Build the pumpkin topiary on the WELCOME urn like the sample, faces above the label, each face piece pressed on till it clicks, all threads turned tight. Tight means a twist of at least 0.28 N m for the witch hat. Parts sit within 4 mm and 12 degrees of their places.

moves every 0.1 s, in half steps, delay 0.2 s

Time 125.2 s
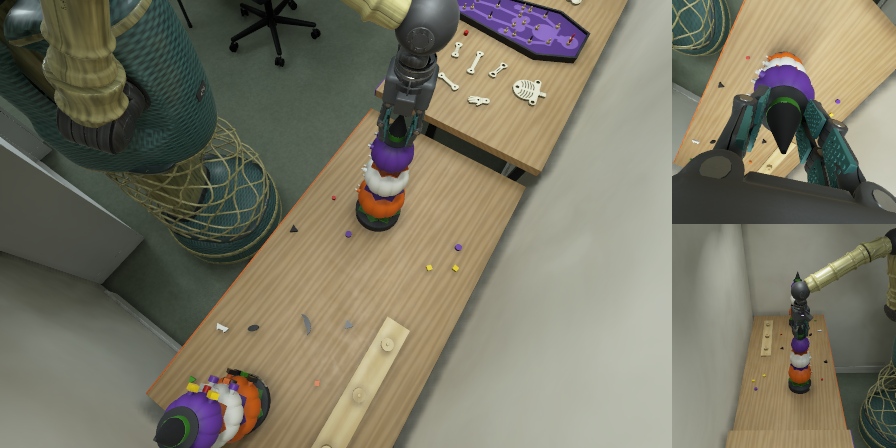C568 R532639355500600500598500481043e423541388

R500498502500398500500
R500500500500398500500
R500500500502398500500e491508401
R500500502502398500500
R500500500500398500500
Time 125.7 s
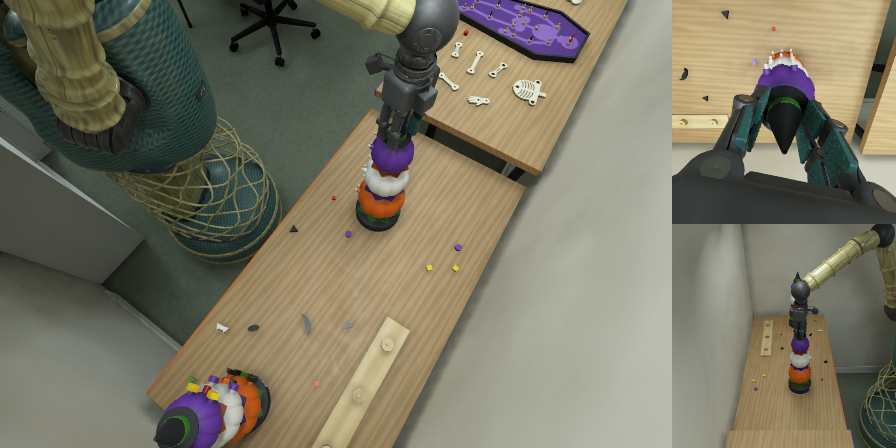C568 R532639355500600499572500570043e419539365

R500500502500396500500
R500500502500396500500
R500500500502398500500e503530412
R498500500502400500500
R500500500500400500500
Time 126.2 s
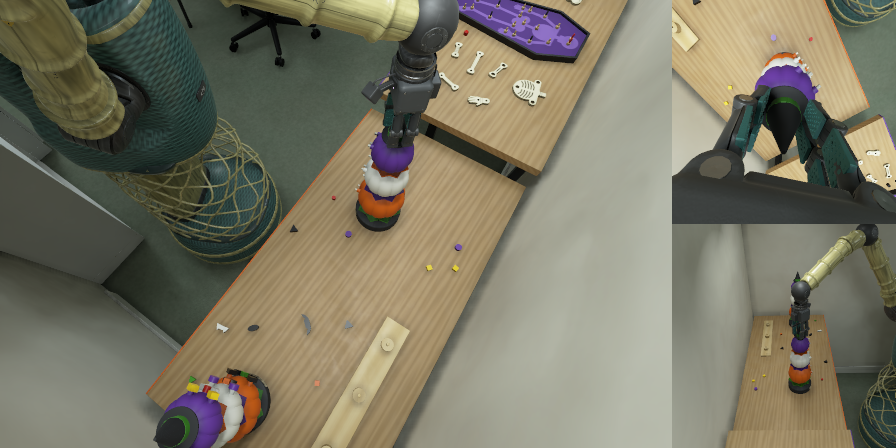C568 R532639355500600499492501600043e418544341

R500500502500398500500e510540426
R500500502500398500500
R500500498500398500500
R500500500502398500500
R501500502502398500500
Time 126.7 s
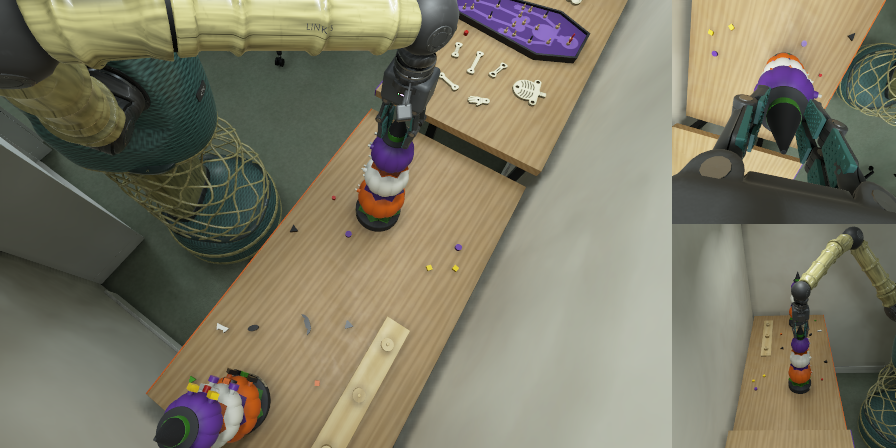C568 R532639355500600499409501543043e420553321

R500500500500400500500e515546448
R500500500500418500500
R500500502500442500490
R499500504500470500500
R499500504500490500500
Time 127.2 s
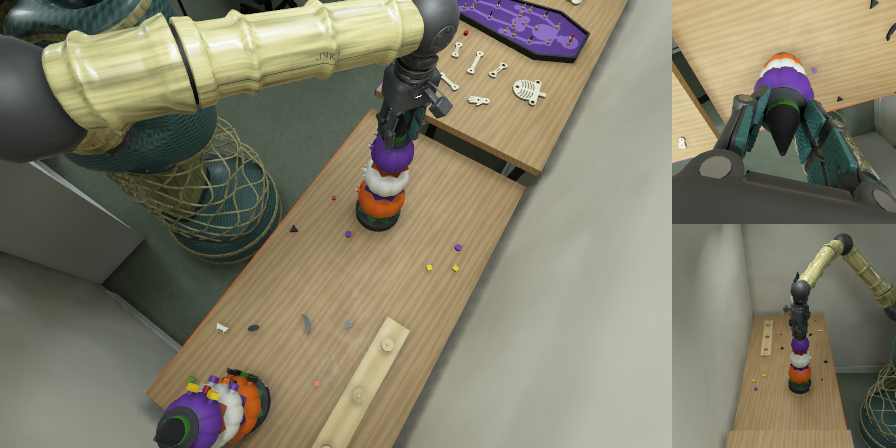C568 R532639355500600500409500460043e423564307

hold
R500500500500504500500
R500500500500522500500
R500500500500546500500
R500500502500572500500
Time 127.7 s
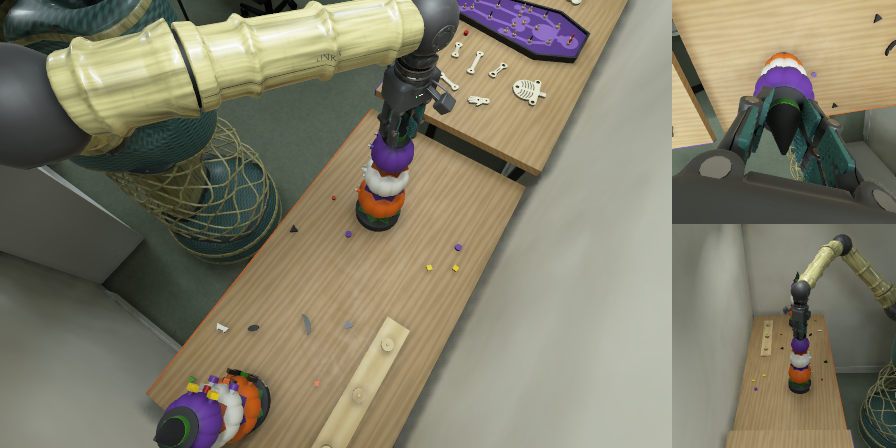C568 R532639355500600500412500452035e424566306

R500500502500594500500e490464541
R500500502500604500500
R500500500500606502500
R500500500498604501500e491458562
R500500500498604500500
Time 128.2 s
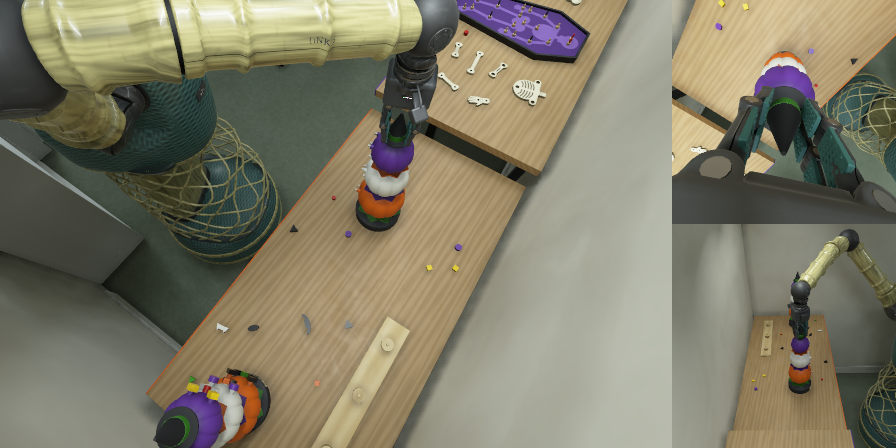C568 R532639355500600501405500530035e421558315

R500500500498604500500
R500500500498606500500
R500500500498606501500e495466579
R500500500500604502500
R500500500500606500500
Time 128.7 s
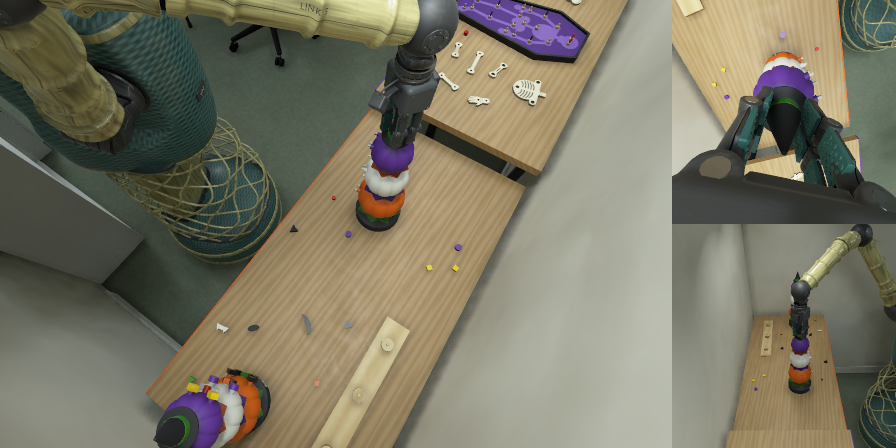C568 R532639355500600500463500593035e419547333

R500500500498606500500
R500500500498604501500
R500500500498604501500e506486594
R500500500498604501500
R500500500498606500500
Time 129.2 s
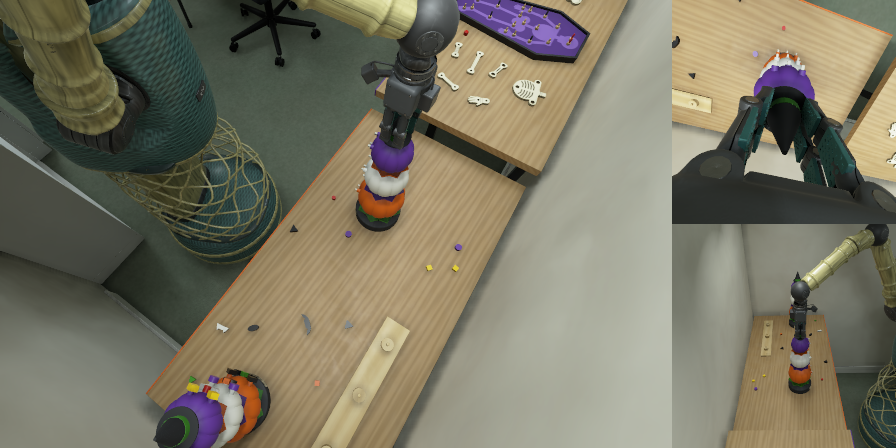C568 R532639355500600501565500576035e419540356

R500500500498604500500
R500500500498604501500e515508592
R500500500498606501500
R500498500498602501500
R500498500498584500500
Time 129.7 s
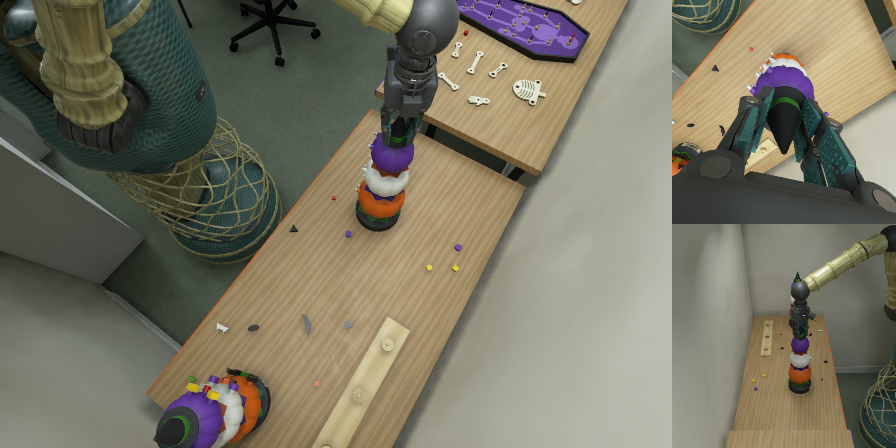C568 R532639355500600500600500497035e422539381

R500498500498560500500
R500498500498532500500
hold
hold
hold
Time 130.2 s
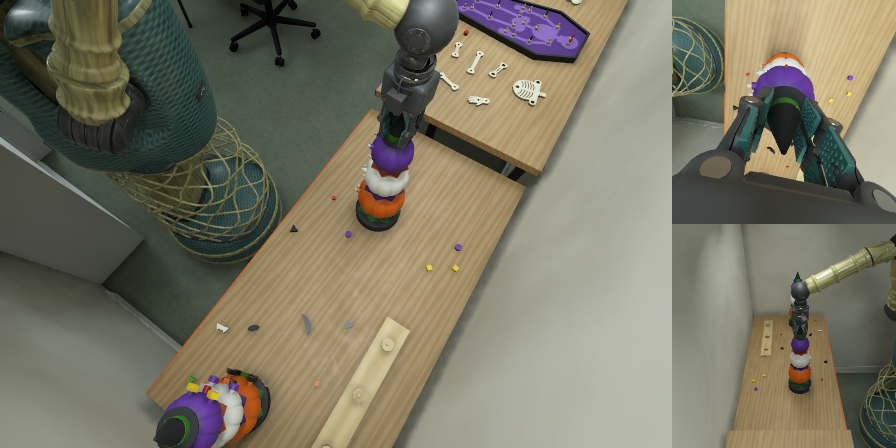C568 R532639355500600500577499436035e426543398

hold
R500498500500500500508
hold
hold
hold
R500500500500488500500
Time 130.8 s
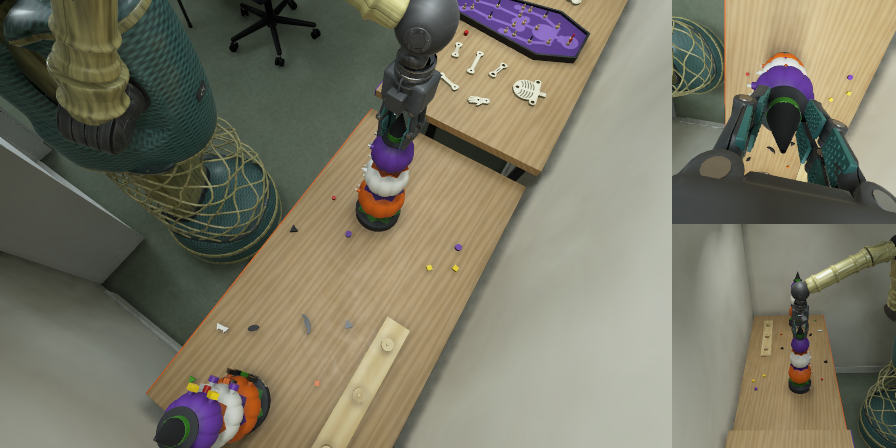C568 R532639355500600499577499436043e426543398

R500500500500468500500
R498500500500442500500
R498500500500416500500
R500500500500400500500
R500500500500396500500e482488403
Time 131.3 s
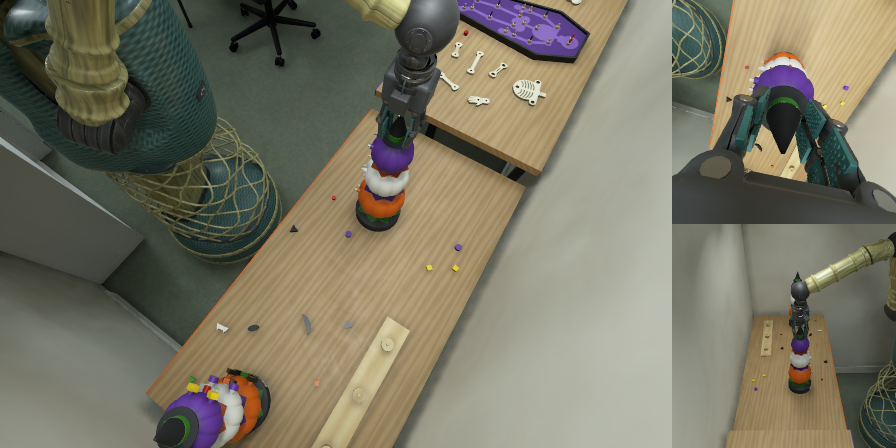C568 R532639355500600499590499456043e424542392

R500498500500396500500
R500498500502396500500
R500498502502394500500
R500500502500394500500
R500500500500396500500
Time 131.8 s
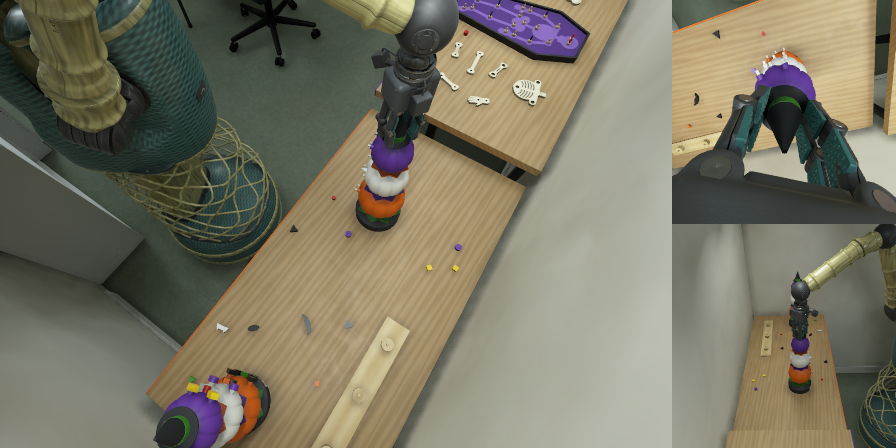C568 R532639355500600499592500540043e420539368

R500500500500396500500e497520403
R500500500502396500500
R498502500502396500500
R500500500500396500500
R500500502500396500500
